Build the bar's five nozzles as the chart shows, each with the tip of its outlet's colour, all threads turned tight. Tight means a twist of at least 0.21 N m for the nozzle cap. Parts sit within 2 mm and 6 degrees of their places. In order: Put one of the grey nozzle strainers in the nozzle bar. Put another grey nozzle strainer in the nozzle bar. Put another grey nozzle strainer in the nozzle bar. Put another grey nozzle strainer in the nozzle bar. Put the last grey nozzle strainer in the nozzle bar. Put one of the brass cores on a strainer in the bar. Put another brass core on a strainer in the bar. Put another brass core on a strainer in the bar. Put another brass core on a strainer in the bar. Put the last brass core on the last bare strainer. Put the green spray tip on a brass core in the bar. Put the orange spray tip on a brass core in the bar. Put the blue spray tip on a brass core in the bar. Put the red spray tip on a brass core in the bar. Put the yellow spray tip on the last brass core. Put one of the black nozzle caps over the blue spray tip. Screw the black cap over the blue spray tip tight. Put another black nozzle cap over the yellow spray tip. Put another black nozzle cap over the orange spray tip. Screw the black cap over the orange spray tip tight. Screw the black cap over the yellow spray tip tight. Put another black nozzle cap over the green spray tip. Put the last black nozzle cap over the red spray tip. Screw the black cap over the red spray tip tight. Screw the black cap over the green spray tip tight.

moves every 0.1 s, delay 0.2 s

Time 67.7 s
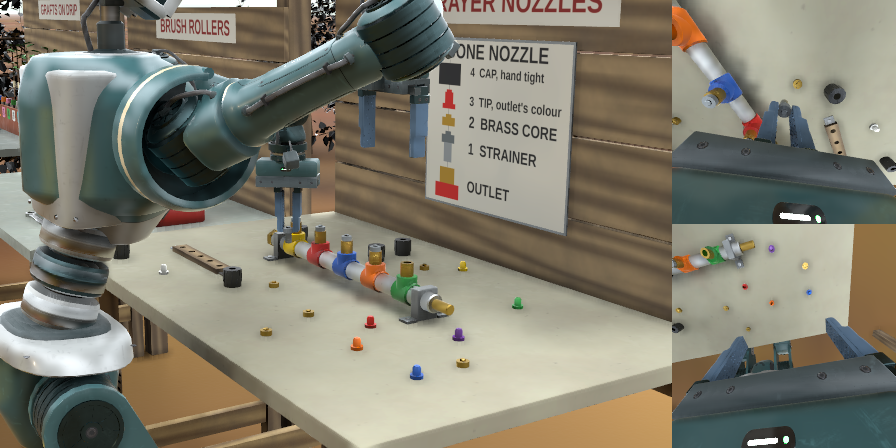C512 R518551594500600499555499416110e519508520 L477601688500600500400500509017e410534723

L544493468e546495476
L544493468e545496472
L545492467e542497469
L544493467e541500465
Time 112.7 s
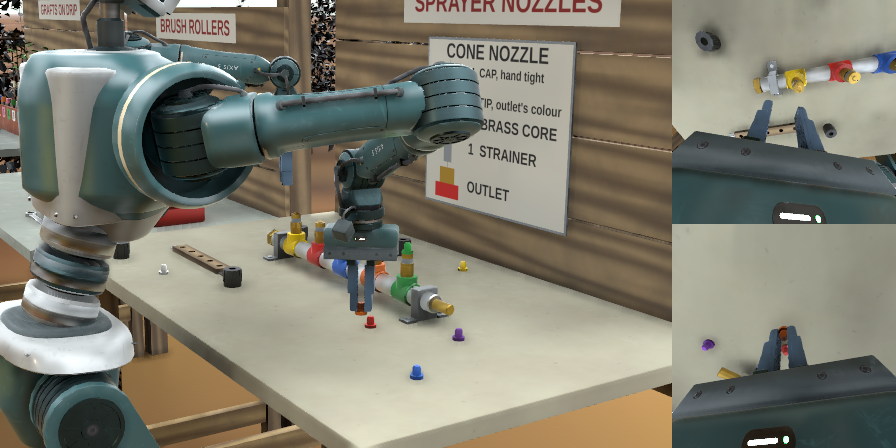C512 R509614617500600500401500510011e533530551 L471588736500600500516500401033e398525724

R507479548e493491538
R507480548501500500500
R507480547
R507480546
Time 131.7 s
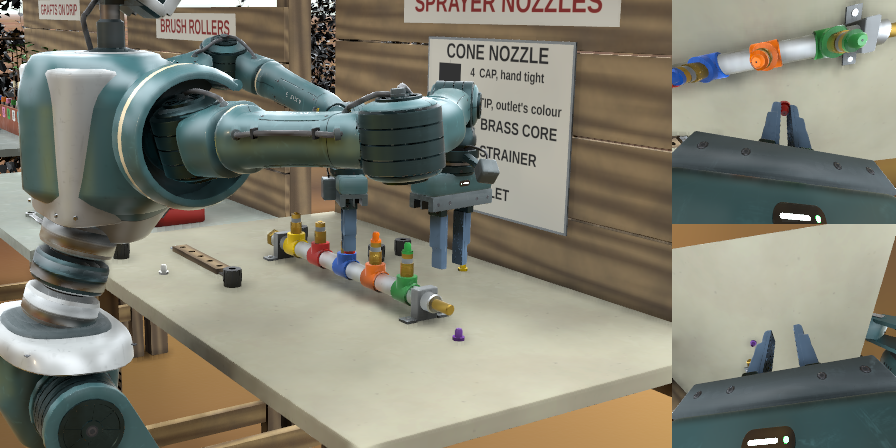C512 R538588577499600500423500437028e518535505 L502602663500600500516500401011e444525705

L486486550
L487485550
L487485550e471495513
L487487548
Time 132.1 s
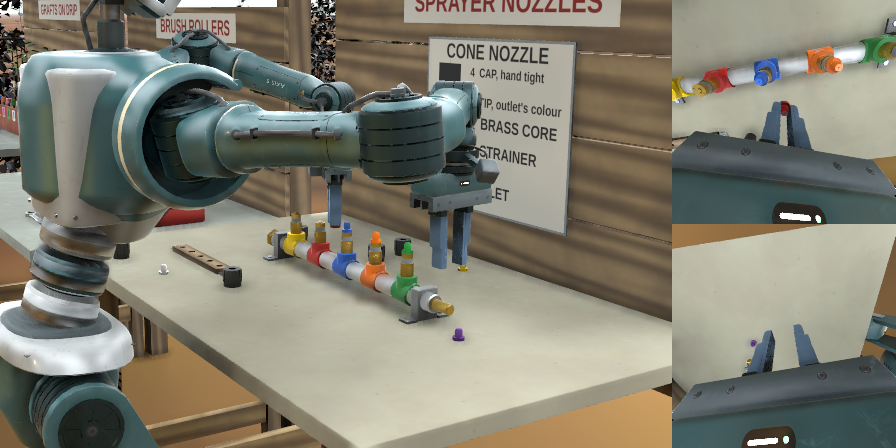C512 R538588577500600500423500437028e518535505 L495596684500600500516500401011e429524715

L487490546
L490501537
L494512525
L497517512
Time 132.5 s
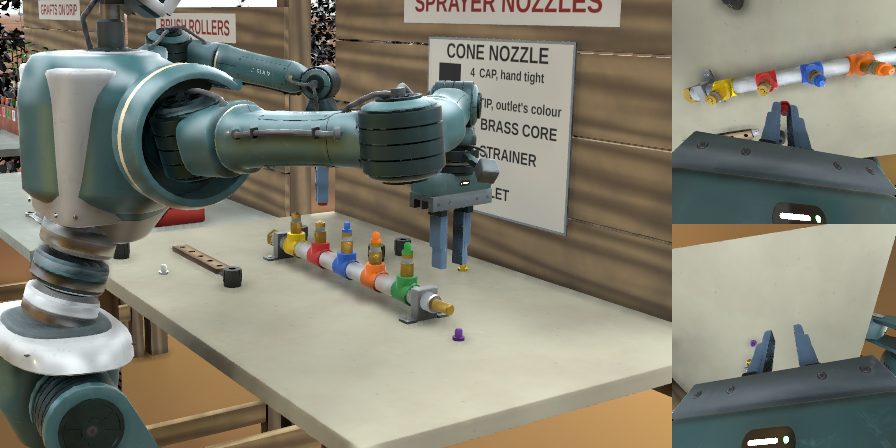C512 R538588577500600500423500437028e518535505 L489590705500600500516500401011e417523720

L499514503
L500507500
hold
hold
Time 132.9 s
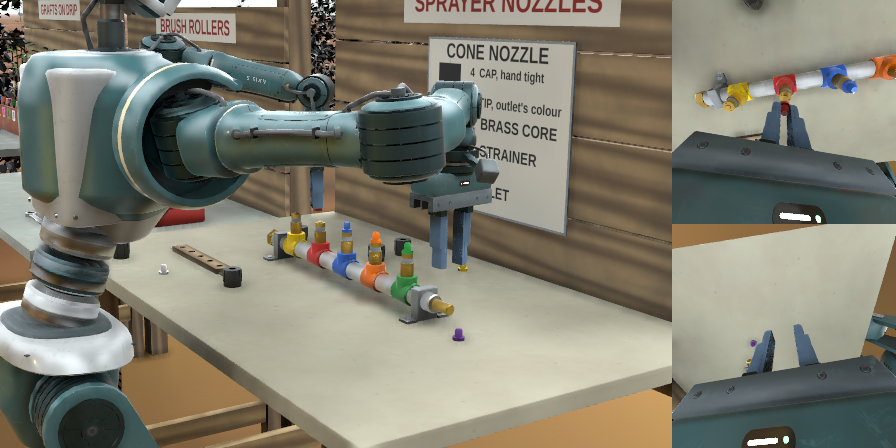C512 R538588577500600500423500437028e518535505 L487595712500600500516500401011e415526721

L503505500
L505509500
L504509500
L501506500
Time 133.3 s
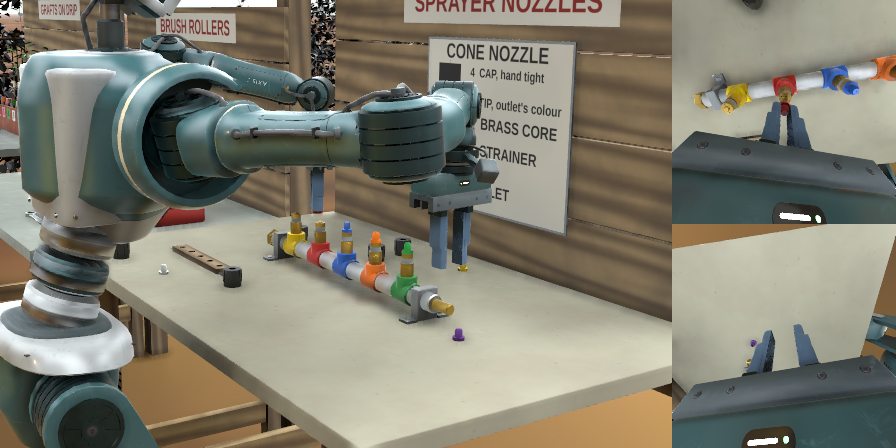C512 R538588577500600500423500437028e518535505 L488597712500600500516500401011e415527721

L500506500
L500506500
hold
L500501500
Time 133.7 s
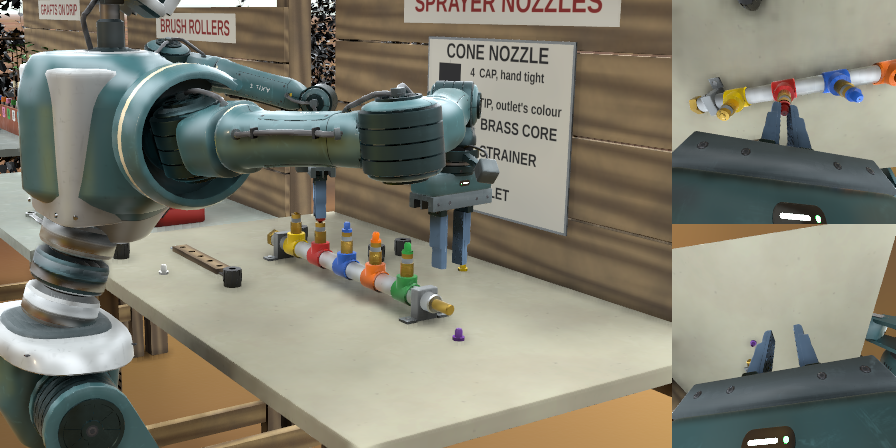C512 R538588577500600500423500437028e518535505 L488600712500600500516500401011e416528721

hold
hold
L500501500500500500517
hold
L500500500
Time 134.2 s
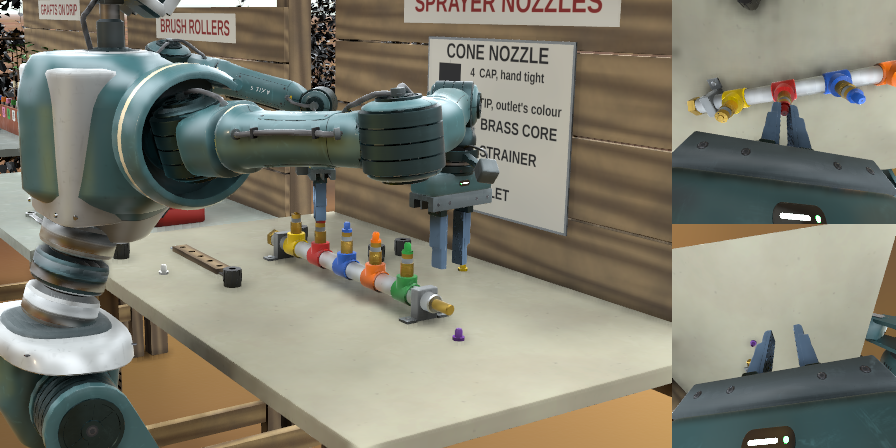C512 R538588577500600500423500437028e518535505 L489601712500600500516500401011e417528721

hold
hold
L500500500
hold
hold
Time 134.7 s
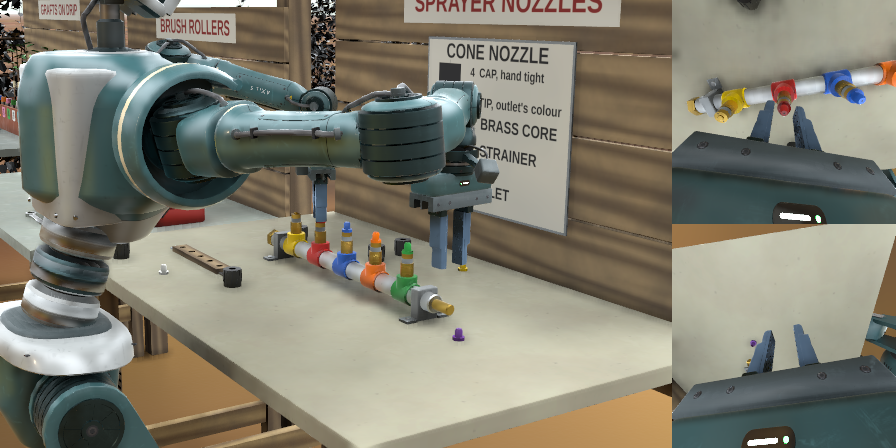C512 R538588577500600500423500437028e518535505 L489601712500600500516500401028e417528721

L500496500
L500489500
L509487500501499497500
L526493501501497492500
L541502503502496488500e516501494
L548511505503495486500e522505492
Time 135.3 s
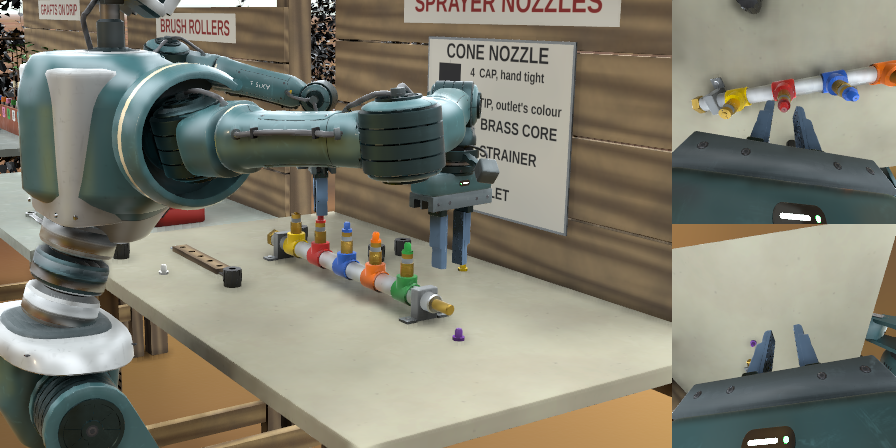C512 R538588577500600500423500437028e518535505 L490597712502600501517500401028e417527721

L552514505503494484500
L553515504503494483500
L553515504504495483500
L553515505505495483500
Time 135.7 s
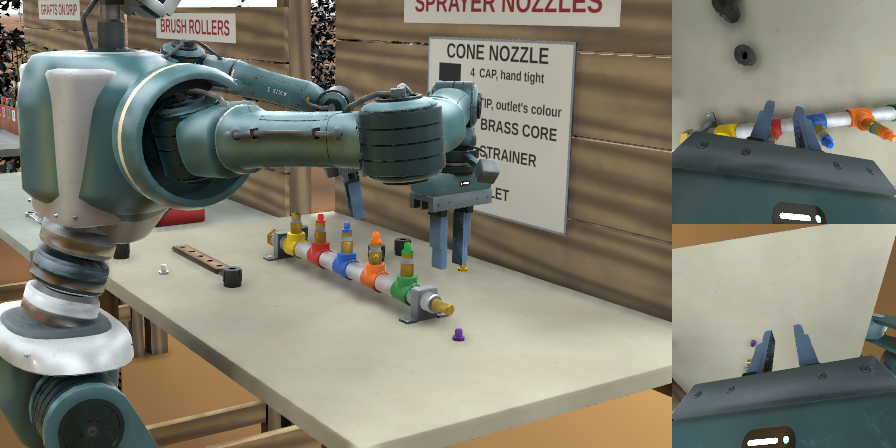C512 R538588577500600500423500437028e518535505 L509601714521598506524500403028e426530718

L553515505505494483500
L552515505505494483500
L551514505505494484500
L549513505505494485500
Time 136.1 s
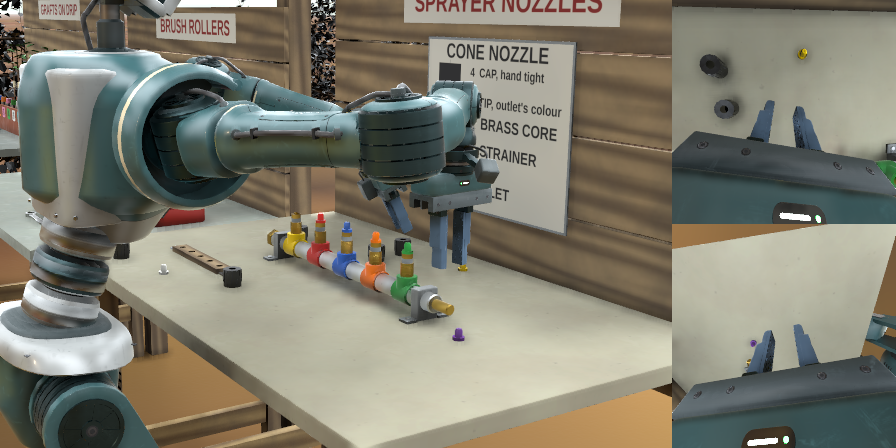C512 R538588577500600500423500437028e518535505 L532607717543589515532500405028e437537712

L544513504505495486500
L535514504505496488500
L523513503504498492500
L511512502502499496500
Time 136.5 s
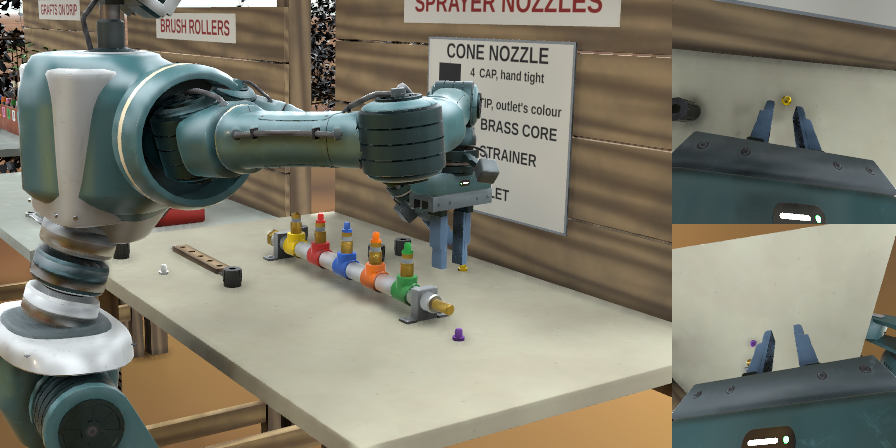C512 R538588577500600500423500437028e518535505 L553613719559576525540500408028e450547702

L504509501
hold
L500501500
hold
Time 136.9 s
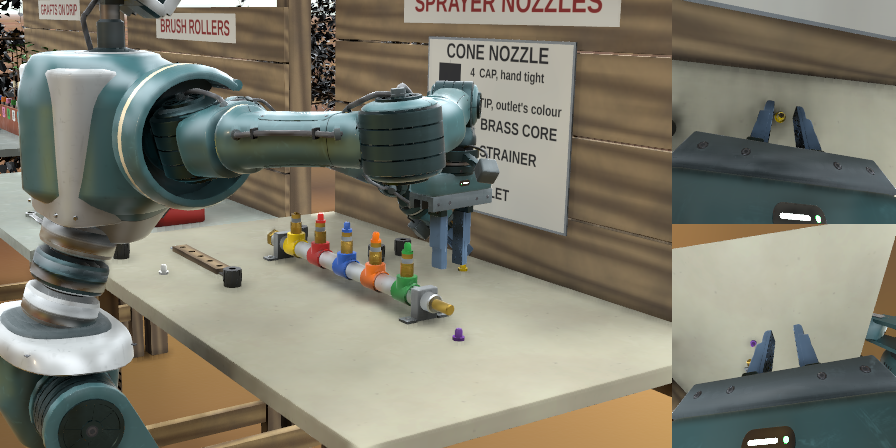C512 R538588577500600500423500437028e518535505 L559618720564571529541500409028e454553695

hold
L500505500
L500510500
L500513500
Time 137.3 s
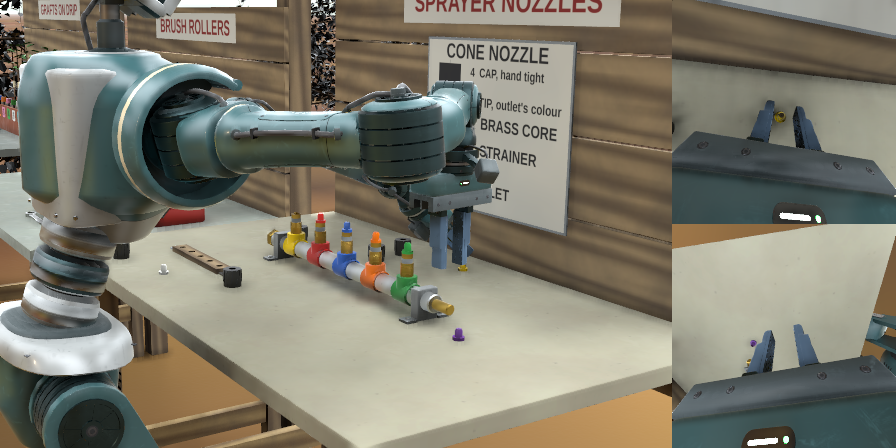C512 R538588577500600500423500437028e518535505 L559618720564571529541500409028e454553695

L500512500
L500509500
L500506500
hold
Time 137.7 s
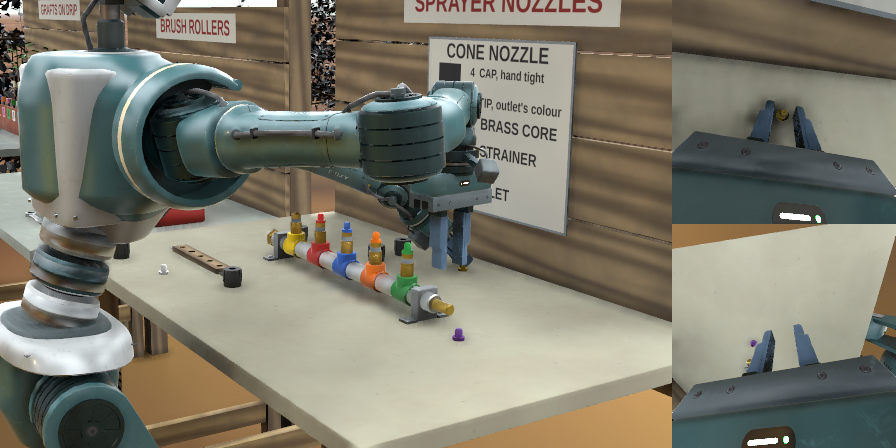C512 R538588577500600500423500437028e518535505 L560623720564571529541500409028e455557693

hold
hold
L500499500500500500472
hold
L500500500
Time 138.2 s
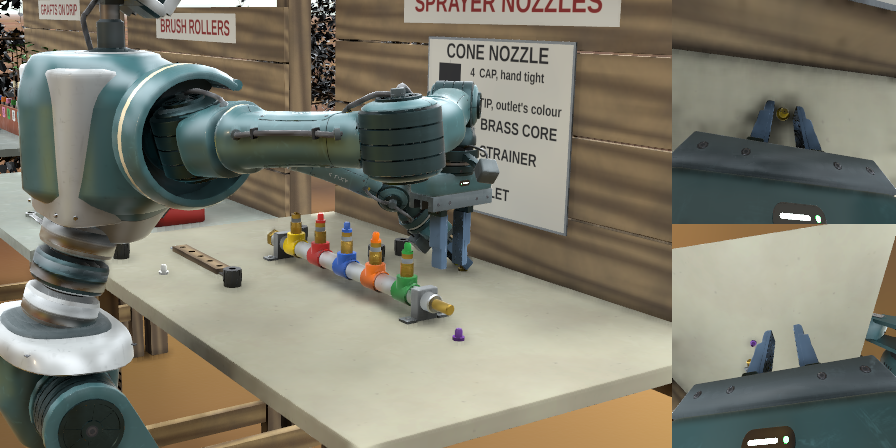C512 R538588577500600500423500437028e518535505 L560624721564571529541500409028e455558692

hold
hold
hold
hold
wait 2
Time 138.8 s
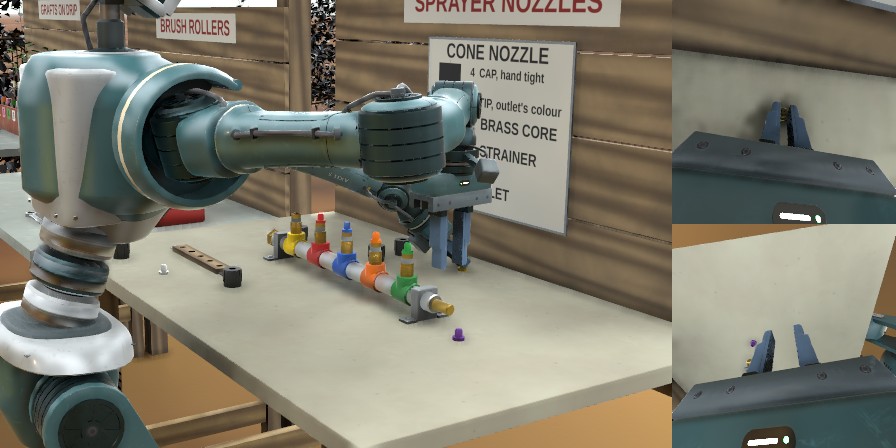C512 R538588577500600500423500437028e518535505 L560624721564571529541500409011e455558692

hold
L500496500
L500488500
L493478502
L481471502e480466531
L467471505
L456477506
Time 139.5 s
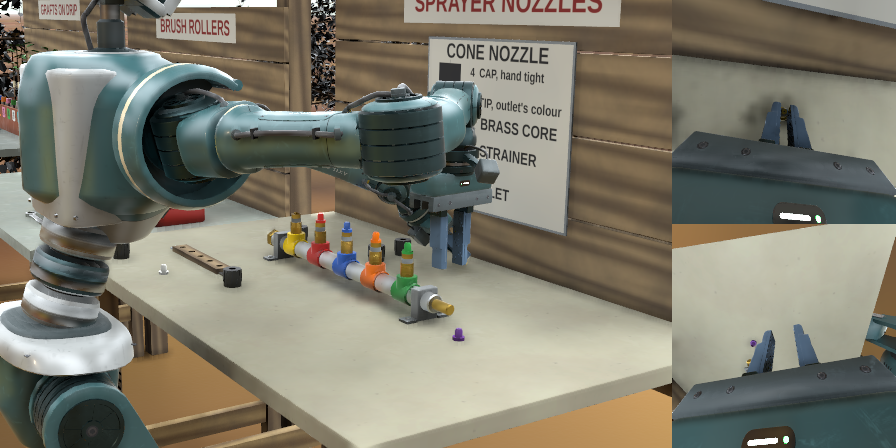C512 R538588577499600500423500437028e518535505 L559619720564571529541500409011e454554696

L451482506500500500500
L449484506
L448484507
L448484507e450485523
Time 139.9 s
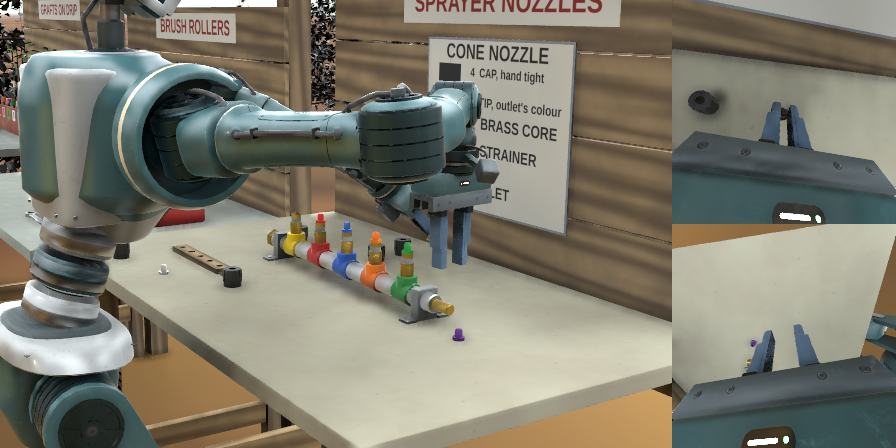C512 R538588577499600500423500437028e518535505 L541608722565570530542500409011e437540712

L449484507e451485518
L449484507
L448484507
L448484507
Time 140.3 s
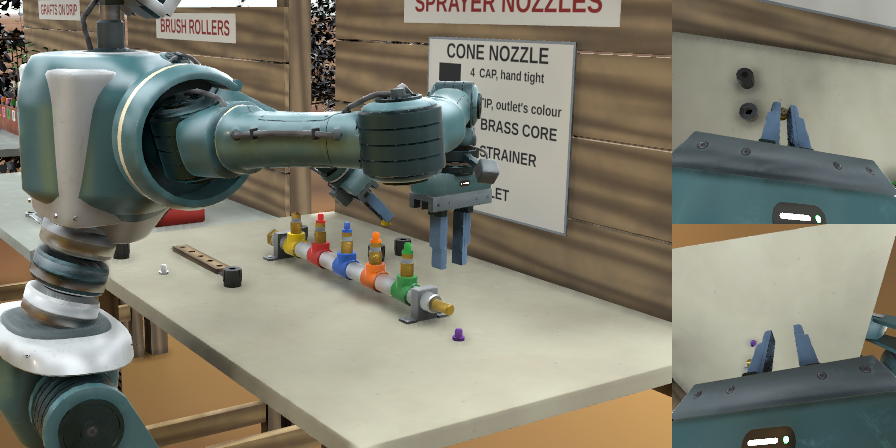C512 R538588577499600500423500437028e518535505 L519601724565570529542500409011e416534722

L449484507501500501500
L449484507e442499499
L448485508e442504494
L449486507
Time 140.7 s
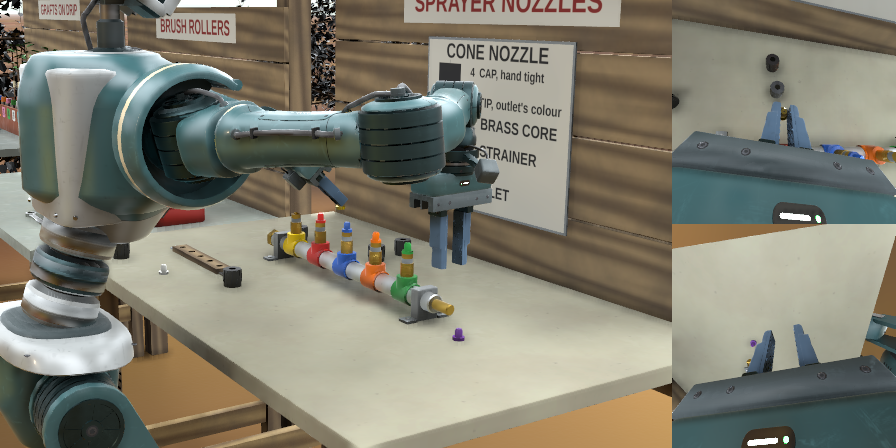C512 R538588577499600500423500437028e518535505 L496594726565570529542500409011e392532725

L456494506
L468507505
L480516504
L491516502
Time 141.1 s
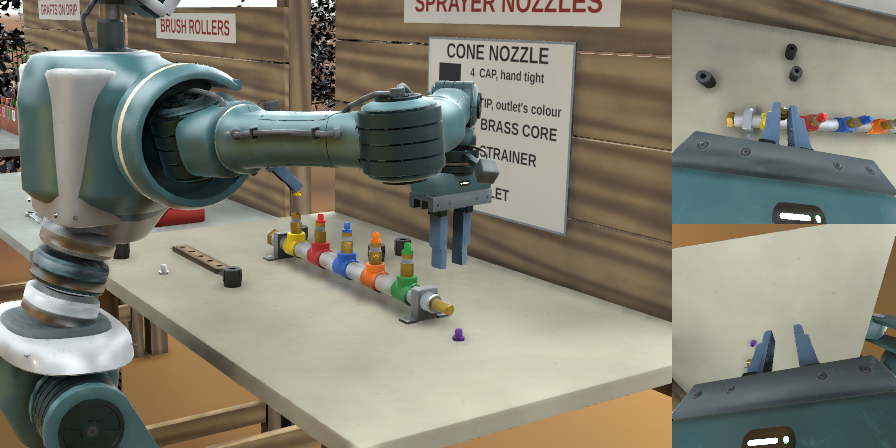C512 R538588577500600500423500437028e518535505 L475589728565570529542500409011e367536721

L498511500
hold
hold
hold
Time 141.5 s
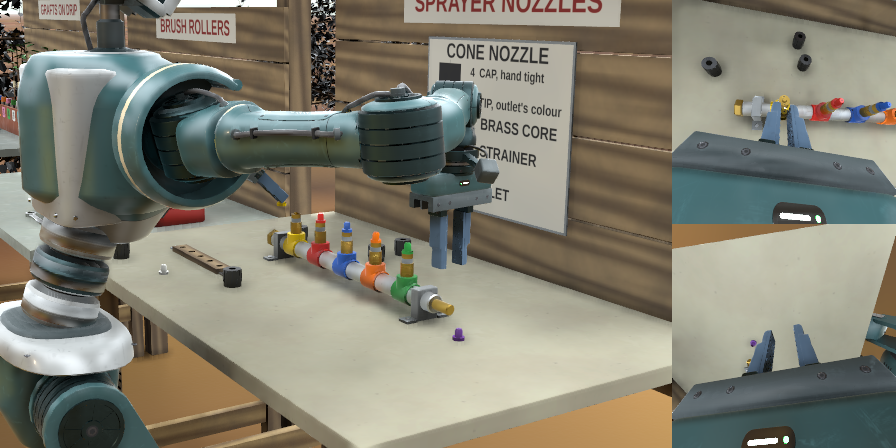C512 R538588577500600500423500437028e518535505 L470595728564571529542500409011e362539719

L506501503
L511502504
L514503505
L513503505
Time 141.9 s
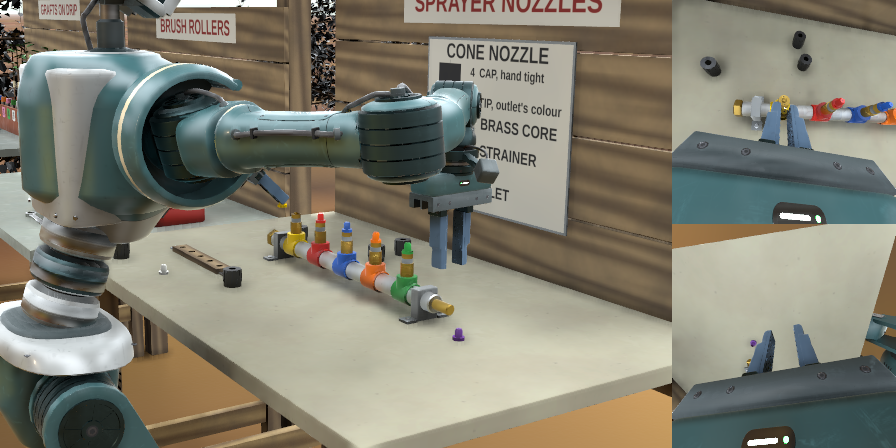C512 R538588577500600500423500437028e518535505 L471595728564571529541500409011e363539719

L510503503
L506504502
L503505501
L501506501
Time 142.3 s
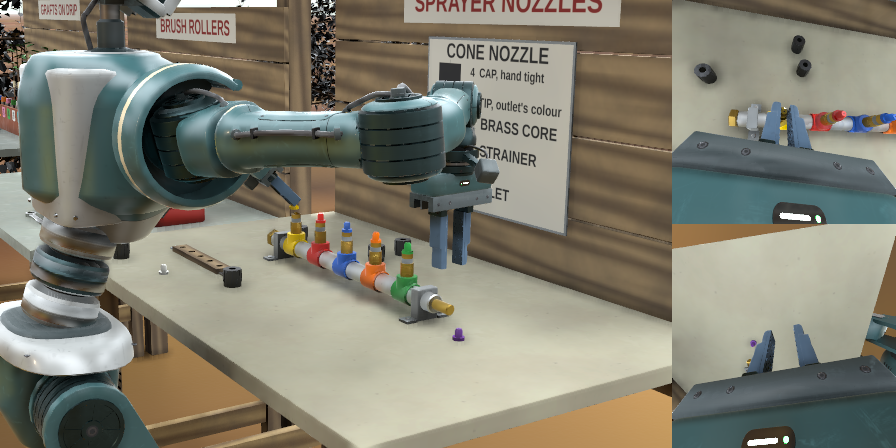C512 R538588577500600500423500437028e518535505 L476596731564571529542500409011e370537721

L500506500
L500506500
L500504500
hold
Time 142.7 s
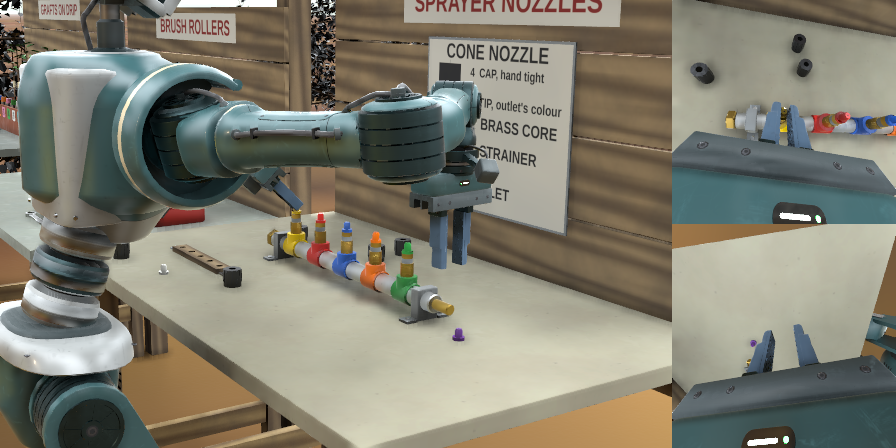C512 R538588577500600500423500437028e518535505 L477599731564571529542500409011e371537722

hold
hold
L499502500499500501537
L499501500
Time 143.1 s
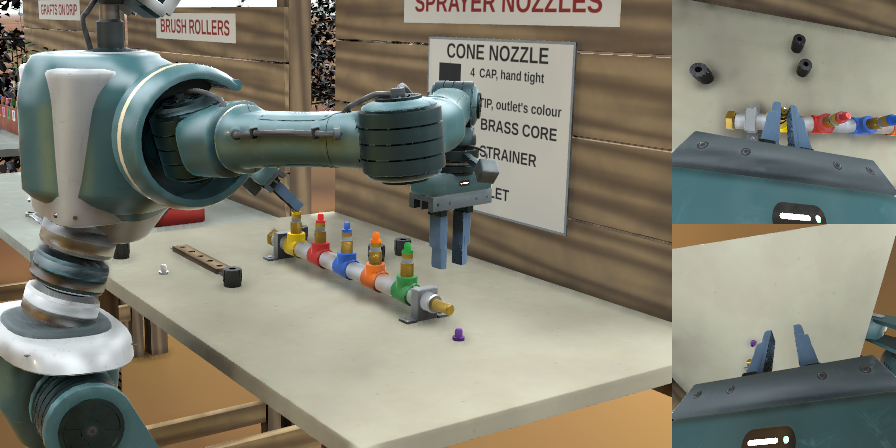C512 R538588577500600500423500437028e518535505 L477599731565570530541500409011e371538722

L500500500
L500497500
L500492500
L500485502
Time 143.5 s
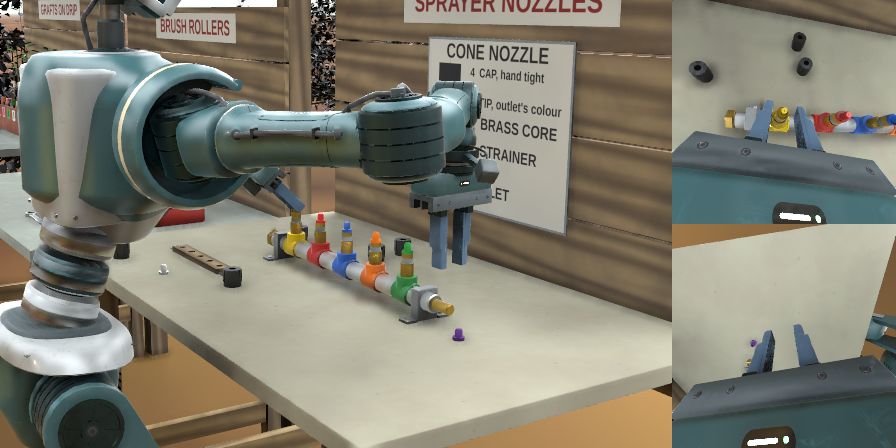C512 R538588577500600500423500437028e518535505 L477599731564571529541500409035e371538722

L500479513499498503500
L500480525497496507500
L501494537495495510500
L501510545494494512500
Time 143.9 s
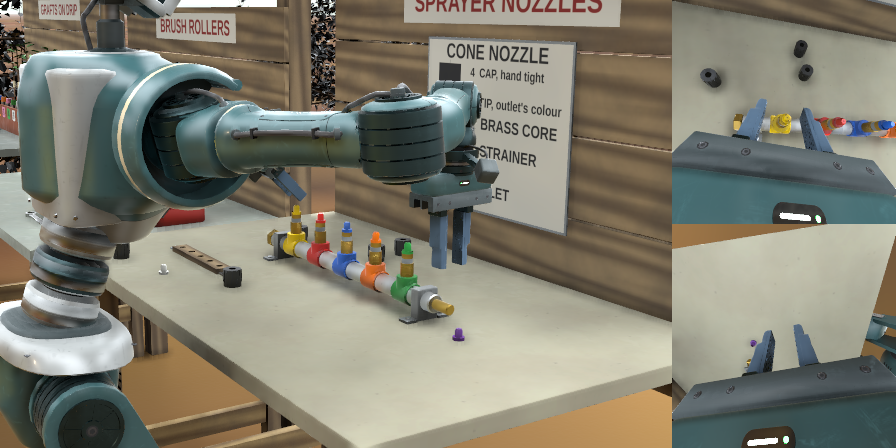C512 R538588577500600500423500437028e518535505 L477592735561573529543500410048e370537722

L501518548494493513500
L501519548493492513500
L500518549493492512500
L500518548493493512500
